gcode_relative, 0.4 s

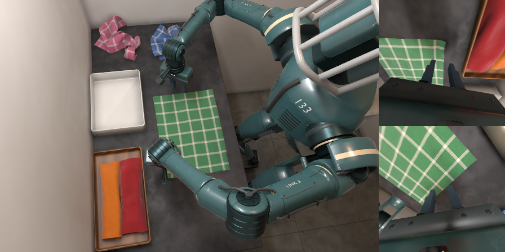R 399 -235 78, -10 9 -99, 82 -56 -14, 31. L 492 64 83, -4 -16 -99, 98 -20 0, 32. Camera 511 372 1063, -12 -40 -91, -99 15 6

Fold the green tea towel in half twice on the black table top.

T1 G91 G1 X-30.7 Y19.7 Z0.0 A-1.1 B-0.7 C-9.9 S34.0
T2 G91 G1 X1.0 Y-23.8 Z0.7 A2.6 B-2.1 C-13.8 S32.1
